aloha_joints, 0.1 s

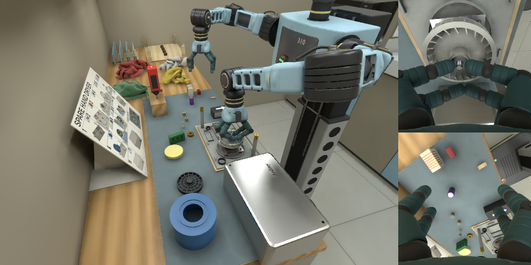R joints 102 81 -92 126 -83 97 77, 374 -307 1044, 0 0 -100, -86 51 0, 90, tips 18 -53 131, 19 53 131, -19 53 131, -19 -53 131. L joints 106 32 -116 117 -88 80 -104, 384 126 940, 0 20 -98, -100 10 2, 10, tips 19 7 109, 19 -18 109, -19 -7 108, -19 7 108. Torso joints 723. Base. Camera 655 659 1440, -20 -76 -62, -96 28 -3
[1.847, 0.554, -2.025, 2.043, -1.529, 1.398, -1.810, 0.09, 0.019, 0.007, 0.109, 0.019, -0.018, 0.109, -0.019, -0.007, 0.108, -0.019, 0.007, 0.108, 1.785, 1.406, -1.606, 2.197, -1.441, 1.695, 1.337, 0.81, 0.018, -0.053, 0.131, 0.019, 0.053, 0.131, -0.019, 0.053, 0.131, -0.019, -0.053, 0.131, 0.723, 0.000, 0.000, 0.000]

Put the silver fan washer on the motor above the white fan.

[1.846, 0.554, -2.025, 2.043, -1.529, 1.397, -1.810, 0.13, 0.019, 0.011, 0.109, 0.019, -0.021, 0.109, -0.019, -0.010, 0.108, -0.019, 0.010, 0.108, 1.785, 1.406, -1.606, 2.196, -1.441, 1.695, 1.337, 0.81, 0.018, -0.054, 0.131, 0.019, 0.054, 0.131, -0.019, 0.053, 0.131, -0.019, -0.054, 0.131, 0.722, 0.000, 0.000, 0.000]
